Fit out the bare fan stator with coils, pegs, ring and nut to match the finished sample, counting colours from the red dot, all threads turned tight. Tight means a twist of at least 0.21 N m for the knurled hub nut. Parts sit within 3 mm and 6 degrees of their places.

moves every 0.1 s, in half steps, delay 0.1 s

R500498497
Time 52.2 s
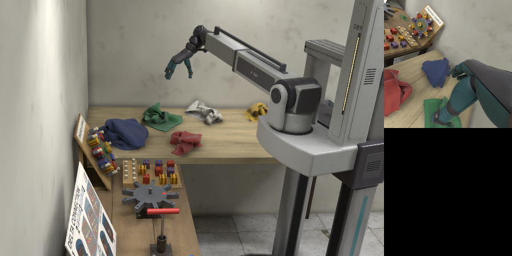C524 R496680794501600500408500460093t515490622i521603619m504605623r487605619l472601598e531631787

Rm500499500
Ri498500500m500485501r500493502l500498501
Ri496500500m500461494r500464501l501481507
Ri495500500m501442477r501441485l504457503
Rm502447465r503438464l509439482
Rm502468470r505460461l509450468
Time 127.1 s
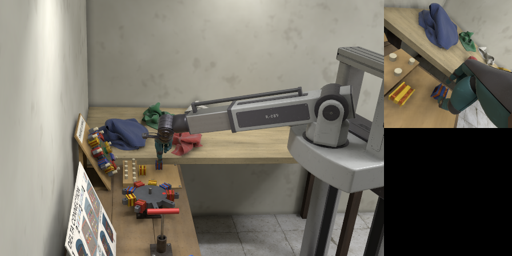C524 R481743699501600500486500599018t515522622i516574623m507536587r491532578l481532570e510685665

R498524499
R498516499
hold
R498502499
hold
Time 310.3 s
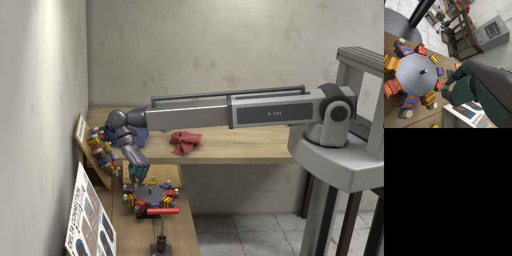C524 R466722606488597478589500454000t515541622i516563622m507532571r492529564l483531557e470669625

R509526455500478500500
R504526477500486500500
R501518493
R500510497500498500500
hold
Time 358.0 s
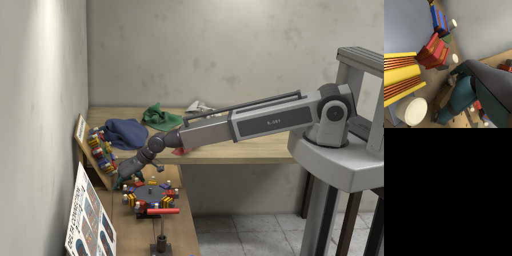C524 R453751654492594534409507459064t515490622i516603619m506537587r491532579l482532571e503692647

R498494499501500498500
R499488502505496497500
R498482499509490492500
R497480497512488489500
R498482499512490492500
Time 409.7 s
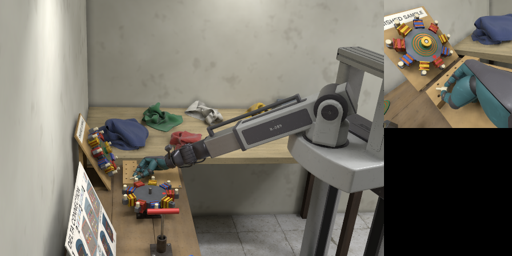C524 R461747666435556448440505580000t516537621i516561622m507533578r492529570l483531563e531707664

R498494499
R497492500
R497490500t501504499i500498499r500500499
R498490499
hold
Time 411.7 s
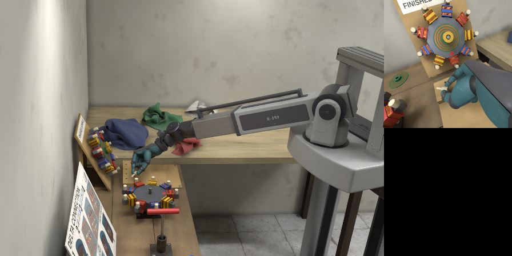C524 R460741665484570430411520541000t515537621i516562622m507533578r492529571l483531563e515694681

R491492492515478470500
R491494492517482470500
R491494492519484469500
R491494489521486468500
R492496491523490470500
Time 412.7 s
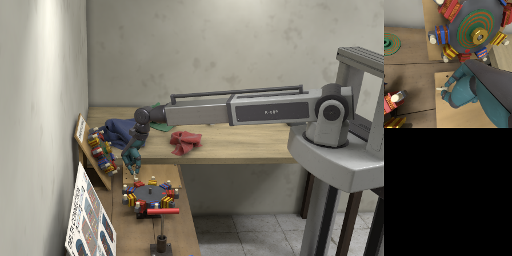C524 R459739662537585464424551541000t516538621i516562622m507533577r492529570l483531562e486677666

R495498488534506482500
R495498488535506483500
R496500489537508484500
R496502489537508487500
R498502490537510490500
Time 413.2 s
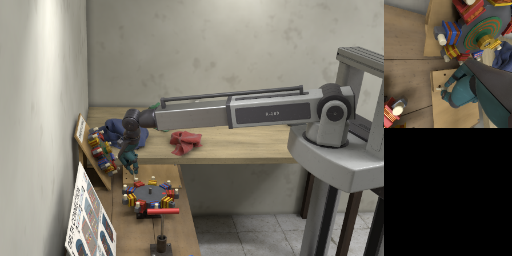C524 R458739661549587488435545561000t516538621i516561622m507533577r492529569l483531562e478676649

R498502490536510494500
R498502490538510495500
R498502490538512498500t500504499r500500499
R496502492537512500500
R498504493533510501500m500500501
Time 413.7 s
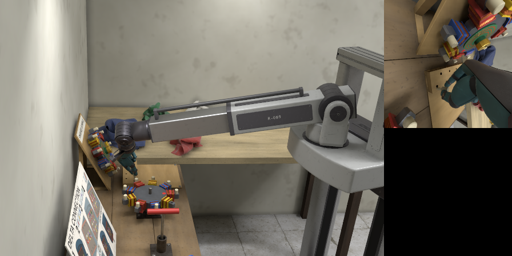C524 R458739660551585512443523579000t515538622i516561622m507533577r492529570l483531562e474682633

R500506494530508502500
R500506494523506504500
R498504496516504503500
R498502499507502501500
R498502499
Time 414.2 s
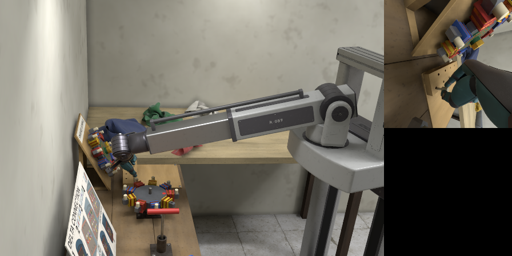C524 R457740659551583525447506585000t515538622i516561622m507533578r492529570l483531562e473688625

hold
hold
R500500500
hold
R502500501
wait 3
R498500499503500503500
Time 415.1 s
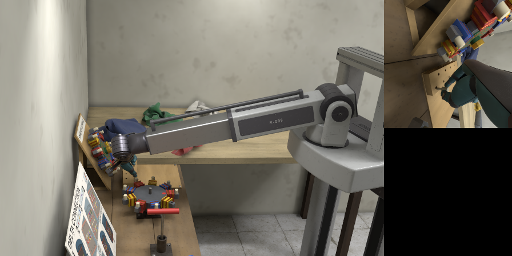C524 R458740659551582525447507585000t515538622i516561622m507533578r492529570l483531562e473688625

R498500499506500502500
R499502502506500502500
hold
hold
R500500500
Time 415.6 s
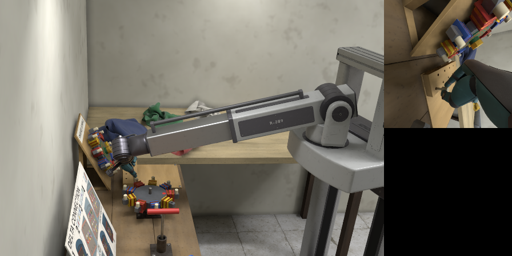C524 R457741659549582528447503585000t515538622i516561622m507533578r492529570l483531562e473689624

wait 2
R500502500
R500504500
R500504503
R500502503
R500502503
R500502500
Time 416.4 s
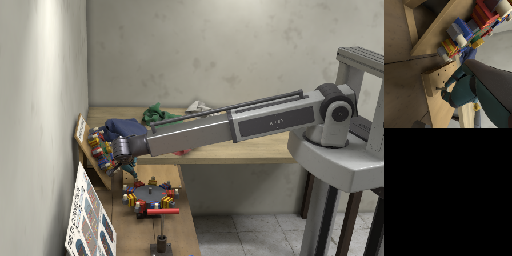C524 R458741660549582528447503585000t515538622i516561622m507533578r492529570l483531562e474689625

R498502499
hold
hold
R500500500
hold
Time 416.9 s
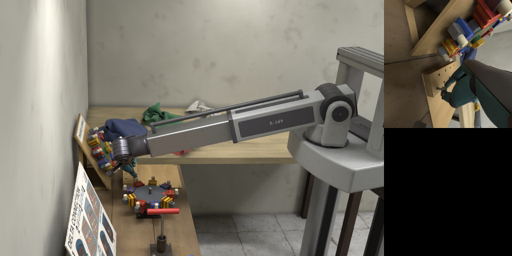C524 R458742660549582528447503585000t515538622i516561622m507533578r492529570l483531562e474690624

R500502500
R500504500
R499504502
R497504500
hold
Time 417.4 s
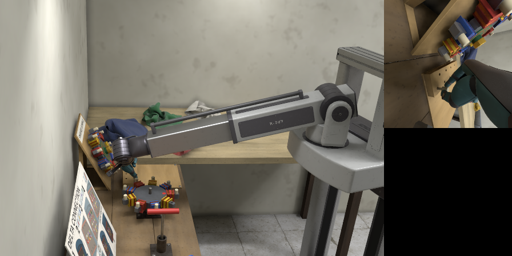C524 R458742660549582528447503585000t515538622i516561622m507533578r492529570l483531562e474690625

hold
R500500500
hold
hold
R500504500
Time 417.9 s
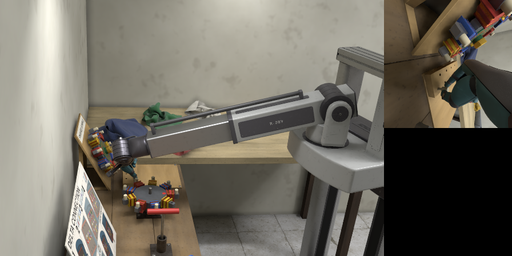C524 R458743660549582528447503585000t515538622i516561622m507533578r492529570l483531562e474691625

R501508498
R501510498
R498510499
R498508499
R500506500r499500500l500500502
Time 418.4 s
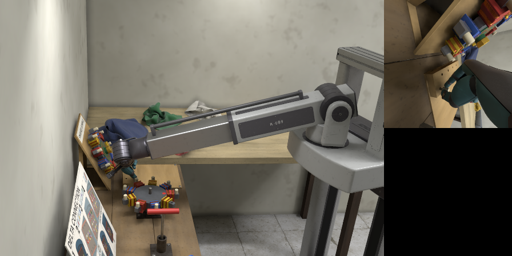C524 R458745660549583528447503585000t516540621i516559622m507533578r492529570l483531562e474692624

hold
hold
hold
Rt500501500i500499500l501500500
Rt499500500i499500500r500500499l500500499
Rt500499500i500501500r500500499l500500499
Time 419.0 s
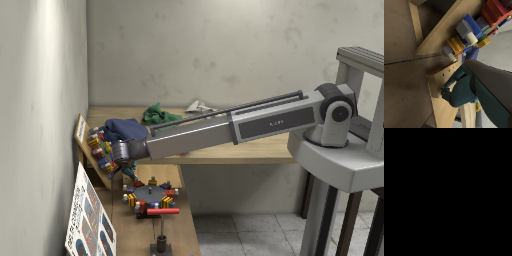C524 R458745660549583528447503585000t516540621i516560622m507533578r491529571l482531563e474693624

Rt500499500r500500499l500500501
Rt500499500i500501500r500500501l500500501
Rt500498500i500501500r500500501
Rt500494500i499505501
Rt499489500i499511500m500501504r500501503l501501503
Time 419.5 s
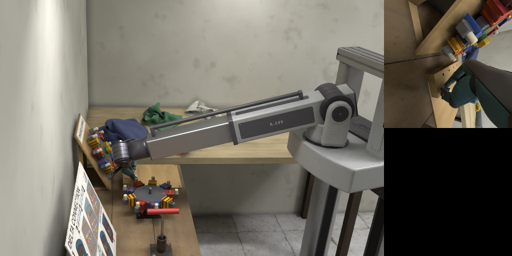C524 R458745660549582528447503585000t516537621i516562622m507533578r492529571l482530563e474693624

Rt499489501i499511501m500502506l501500504
Ri499506500m500502507r500501503l501500505
Ri500501500m500501503r500501503l500500504
Rt500498500i500498500m499501503r500501503
Ri500499500l500501502
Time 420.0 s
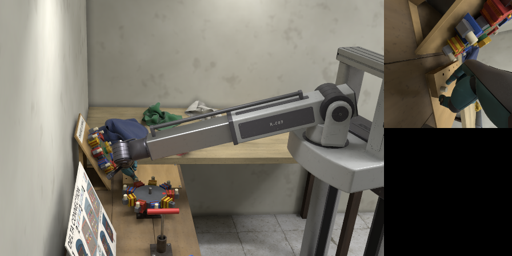C524 R458745660549582528447503585012t515526622i515571623m507535585r492531576l482531568e474693624

hold
Rm500501501r500500501l500501502
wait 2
R500488500499502502500t500501500i500496500l500501501
R500478500497504503500t501506499i501491499m500499498r500499498l501500499
R502478501496510507500t500501500i500497500m500500501r499500500l500501501
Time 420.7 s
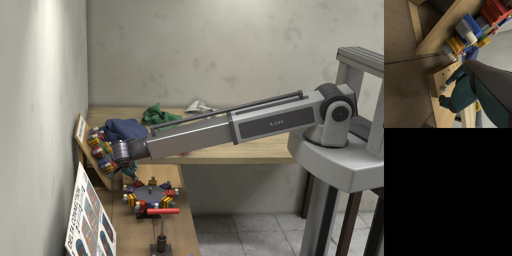C524 R458744660549583527448503585011t515526622i515568623m506536587r492531578l482532570e474690625

R500484503494516513500t500501500m500500501
R500486503493518518500l500501501
R502486501493520520500i500502500
R504488501493522520500r501500499
R504490501493522520500
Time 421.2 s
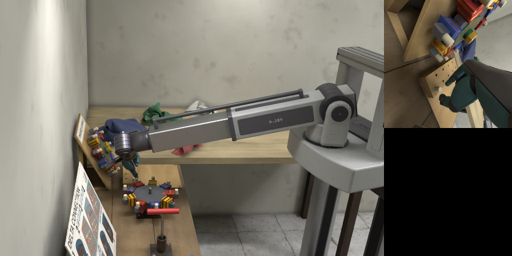C524 R458740660540590516461501592009t515528622i515567623m506536587r491531579l481532570e476685628

R503496503494520519500
R502502501496516517500
R502506501498512514500
R502504501499510510500
R500502500
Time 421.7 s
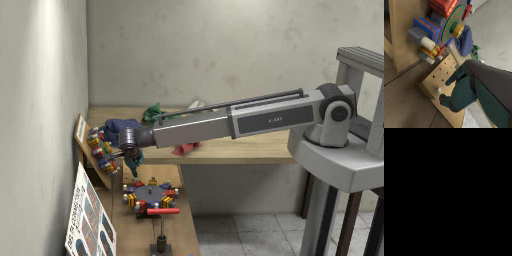C524 R459740660527596507475500597009t515528622i515567623m506536587r492532578l482533570e479684630

hold
hold
hold
R498506499
R497514500
R497522500
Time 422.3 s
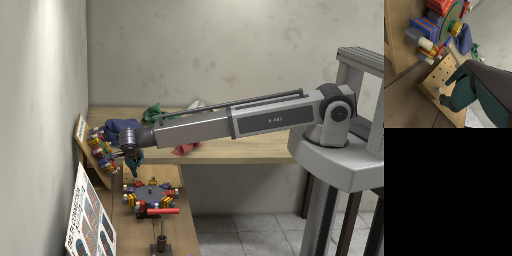C524 R458741660526596507477500597009t515528622i515567623m506536587r492532578l482533570e479685630

R500524500
R500520500
R500514500
hold
R498502499
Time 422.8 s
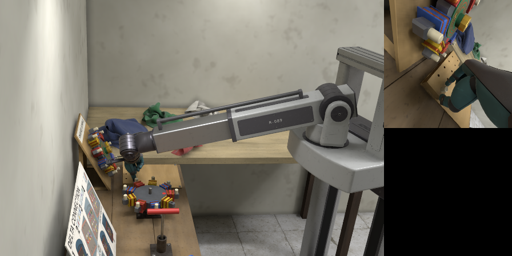C524 R458746660526596507477500597009t515528622i515567623m506536587r492532578l482533570e479689630

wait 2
Rt500502500i500497500
Rt500505500i501494499
hold
Rt500504500
Rt500504500i500501500
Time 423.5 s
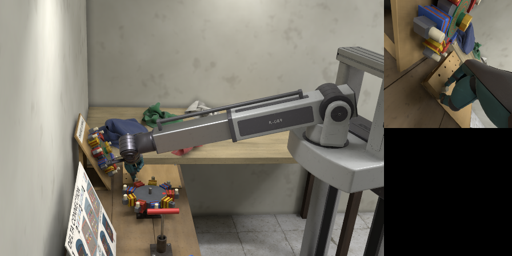C524 R458746660526596507477500597002t515532622i516562622m506536587r492532578l482533570e479689630

Rt500504500i499503500
Rt500504500
Rt500504500i499503501
Rt500504500
Rt500504500i500507501
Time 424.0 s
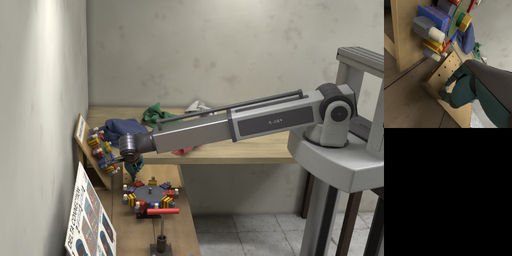C524 R458746660526596507477500597000t515537622i515565622m506536587r492532578l482533570e479689630

Rt500504500
Rt500504500
Rt500503498i500494499m500500499
Rt501508496i501487498m500499497r500499497l501499498
Rt501513494i502482497m500498496r500499496l502499496
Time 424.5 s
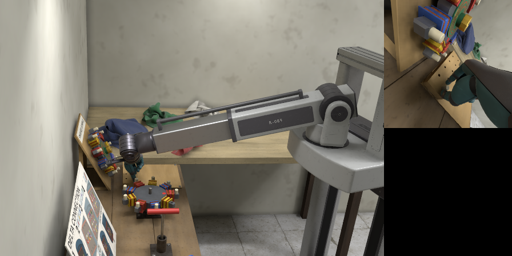C524 R458746660526596507477500597000t515539622i515567623m506537587r492532578l482533570e479689630

Rt501514494i502486497m500498496r500499496
Rm500498496r500499496l502499496
Rt502516494i502487497m501498496r500499496l501499496
Rm501498496r500499496
R500498500m501498496r500499496l501499496
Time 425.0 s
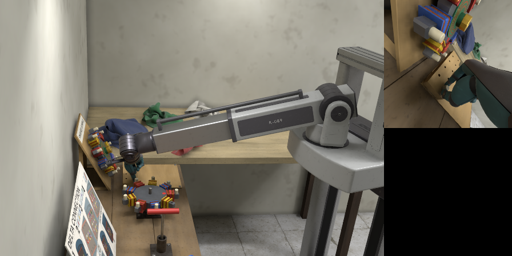C524 R458746660526596507477500597000t515540622i516562622m506535583r492530573l483531564e479689630

Rm500498496r500499496l501500496
R500492500
R500484500t502517493m500499496r500499496l501500498
R500476500m500499496r500499496l500500498
R498472499
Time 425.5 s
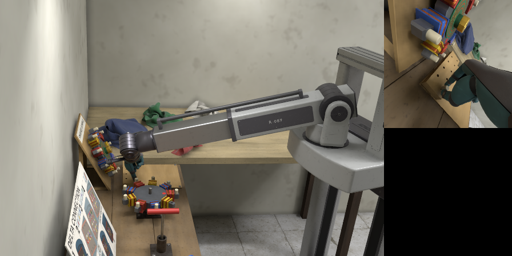C524 R458743660526596507477500597000t516540622i516562622m506534580r492529568l484530559e479686630

R498466499m500499496r500500496l500501499
R501462498
R508456491500506500500t502516493m500499496l500501499
R515452479500514500500m500499496r499501498
R530452455500522500500
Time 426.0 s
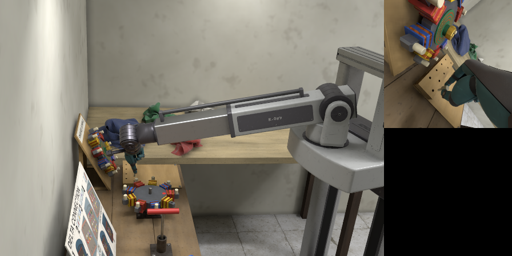C524 R460733659526596506480500598000t516540622i516562622m506533576r492528564l483531557e480677628

R546458434498528499500m501499496
R557468420500532497500
R560474417501534498500m500500497l501500501
R559482414501532498500
R561490413498532499500
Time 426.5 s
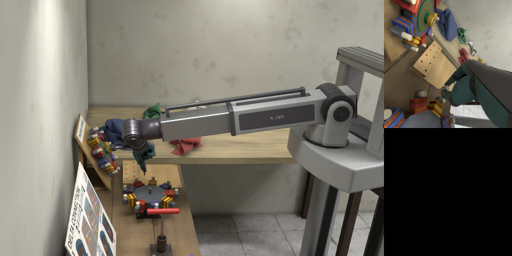C524 R472724640526597500506499600000t515540622i516562622m507532571r492529564l483531556e486669613

R562494414498532499500
R561496415498534499500
R562502414498534499500
R559506414500532497500
R553512425500528497500
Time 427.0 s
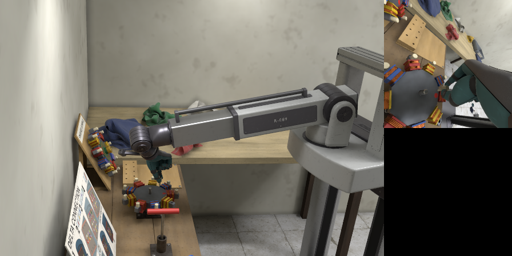C524 R488723618524597492534499594000t515540622i516562622m507533570r492529564l483531556e495669597

R543518440497524497500
R528526461497518497500
R512526479498510499500
R504518493
hold
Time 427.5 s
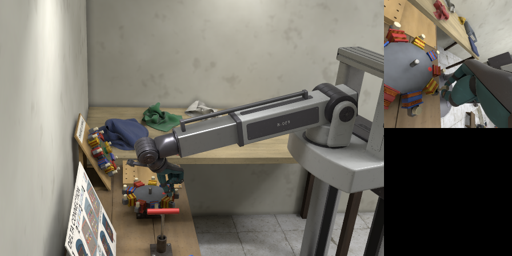C524 R497728606523597488548499587000t515540622i516562622m507533570r492529564l483531556e498673592

hold
hold
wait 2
R499502502
R500504503
R502506501t503517493i501489497
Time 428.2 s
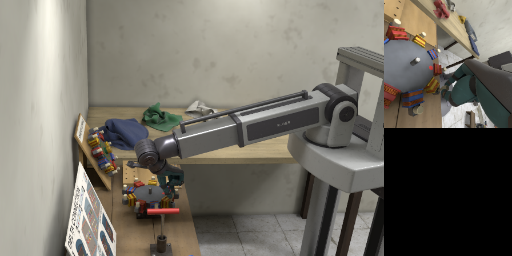C524 R497728606523596488548499587000t515540622i516562622m507533570r492529564l483531556e498673592

hold
R500504500
R500504500i502486497
R498504499
hold
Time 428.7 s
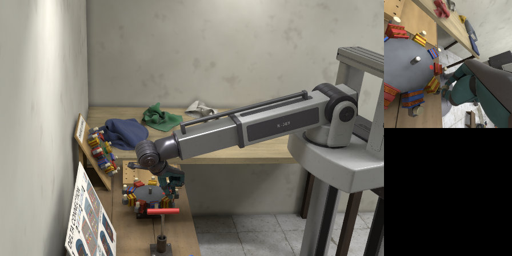C524 R497729606523596488548499587000t516541622i516563622m507533570r492529564l483531556e498674592

R499502502
hold
hold
R498508499
R498514499
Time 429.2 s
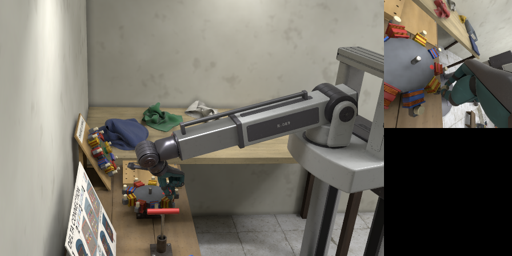C524 R497730606523596488548499587000t516541622i516563622m507533570r492529564l483531556e498675592

R498518499
R498514499
R498508499
R499504502
hold
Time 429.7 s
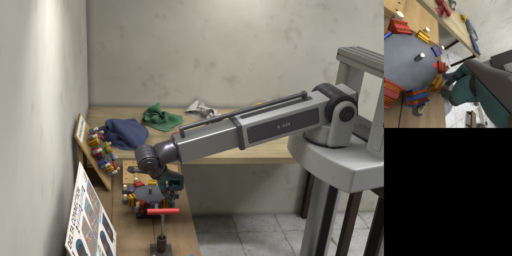C524 R497733606523597488548499587000t516541622i516563622m507533570r492529564l483531556e498677592

hold
Rt501512495i501490498r500500499
R500502500t500504498i500497499
Rt500499500i500501500r499500500l499500500
R497500500r499500500l499500500
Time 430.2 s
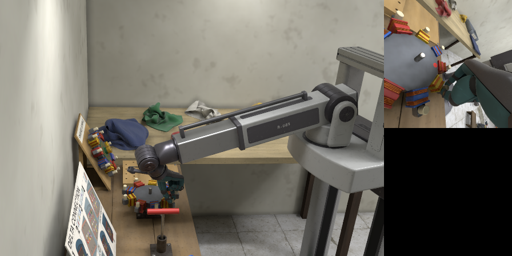C524 R497733606523597488548499587000t516540622i515564622m507533570r492529564l483531556e498678592

R497498500t500499500r500500499l501500500
Ri500501500r501500500l501500500
Rt500497500i499503501
Rt500491500i499507501m500500504r500500503l500500502
Rt500486500i500509501m500501505r500499506l500500508
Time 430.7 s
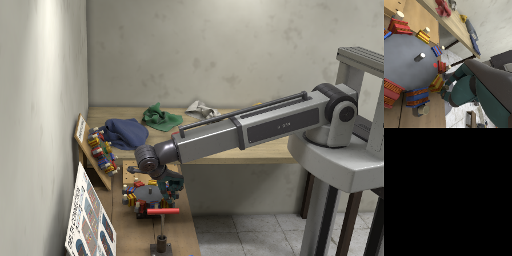C524 R497733606523597488548499587000t516536622i515568623m507533571r492529565l483531556e498677592

Rm500502511r499501509l500500510
Rt499493500i500503500m500502507l500501510
Ri500499500r499501505
Ri500497500m500501503r500501503
Ri500497500m500501503r500501503l500501502
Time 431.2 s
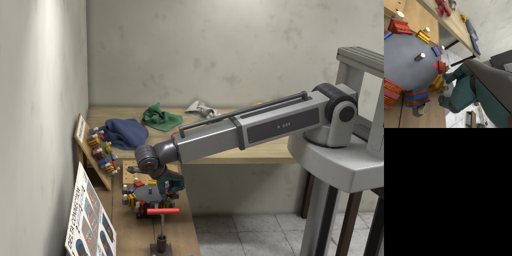C524 R497733606523596488548499587014t515524622i515573623m507535580r491530575l482532567e498678592

R497486500t500498500i500501500l500501502
R492466501500498500500m500501505l500501502
R466456503500488503500
R436456504503476505500
R414462506504468508500l500500501
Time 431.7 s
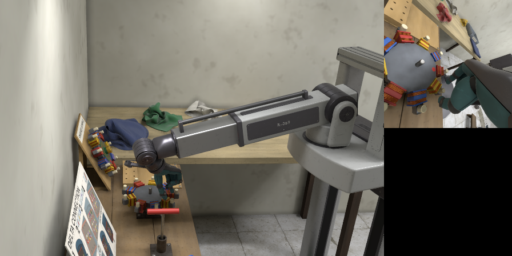C524 R490725606523597491541499591017t515522622i515573623m507536586r491531578l482533569e494671591

R403464507504464508500
R396468509502462510500
R393472509502462510500
R393482509502462510500
R391488508501462511500
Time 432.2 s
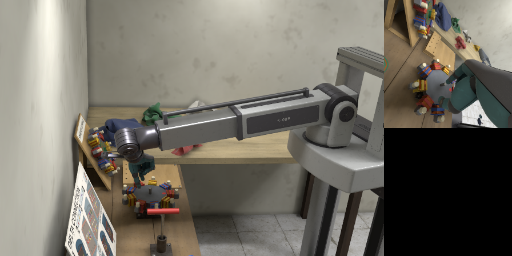C524 R464718609518598499509499600017t515523622i515573623m507536587r491531578l482532570e480664588

R391500508501462511500
R391512508499462510500
R396530509498462512500
R403546510498462512500
R418566507498462512500l501500501
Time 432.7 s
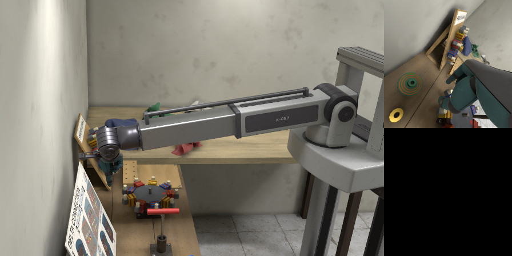C524 R436723612510600503475500597017t515523622i515573623m507536587r491531578l482532570e466668590

R435584505497462510500
R458590504497464510500
R476586503495468509500l500500501
R490570502496476507500
R496552502498484506500
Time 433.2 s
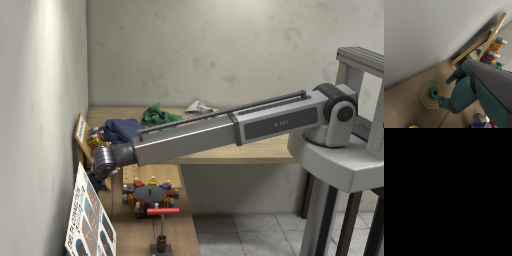C524 R426743613502600502448500586017t515523622i515573623m507536587r492531578l482532570e465686595

R500530500497490503500
hold
hold
R500502500
hold
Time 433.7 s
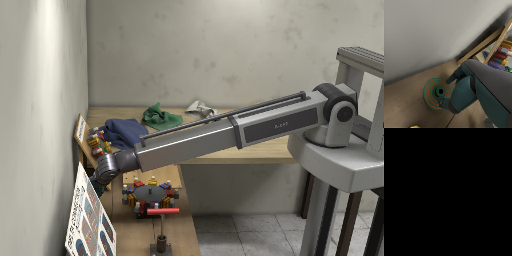C524 R426747613501600501445500583017t515523622i515573623m507536587r492531578l482532570e467690596

hold
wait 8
R498506499
R497512500
R497518500
R497522500
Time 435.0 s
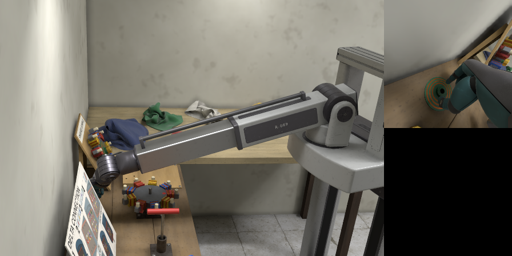C524 R425749613501600501445500583017t515523622i515573623m507536587r492531578l482532570e466692596

R498518499
R500512500
R500506500
hold
R500502500502500501500
Rt500499500
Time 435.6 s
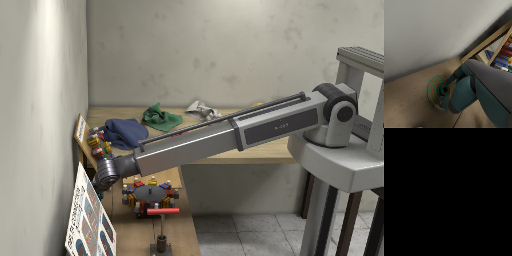C524 R425752612501600500445500583017t515523622i515573623m507536587r492531578l482532570e466694595

hold
Rt500502500i500493500
Rt500505500i500490499
hold
Rt500505500i500498500
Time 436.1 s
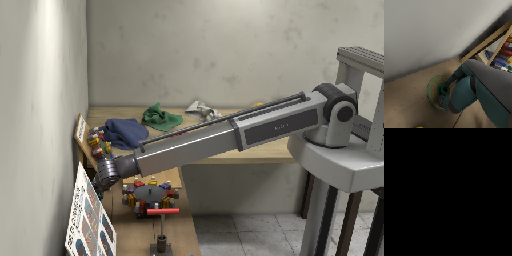C524 R425752612500600501445499583011t515525622i515567623m507536587r492531578l482532570e467694595

Rt500505500
Rt500501500
Rt501504499i501494499m500500499r500500498l501500499
R499504502t501508497i502488498m500498496r500499496l501499496
Rt501511496i502487497l502499496
Rt501511497m500498496r500499496l502499496
Rm500498496r500499496l502500496
R500500500i501489498m500498496r500499496l501499496
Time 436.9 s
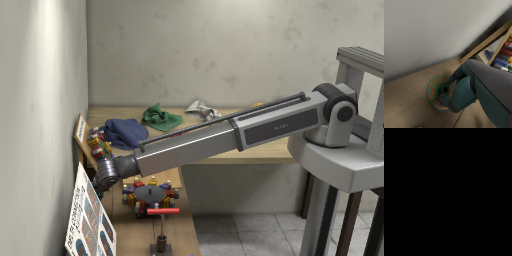C524 R425752612500600501445499583007t515528621i516565622m507534582r492530574l483531565e466694595

R500498500m500499496r500499496l501499496
R500488500500502500500m500499496r500499496l501499496
R500472500500504500500m500499496r500499496
R502452501500512500500m500499496r500499496l500500498
R506436502500522500500m500499496r500499496l500501498
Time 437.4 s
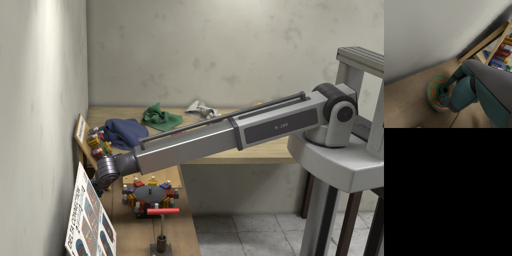C524 R425747612500600501448499586006t515527622i515565623m507532576r492528569l484530559e466689595

R516422503500530500500
R529412503500534500500m500500497r500500497l500501499
R545412506500538500500
R556420508500538497500
R569432511500538497500m500501498r500501498
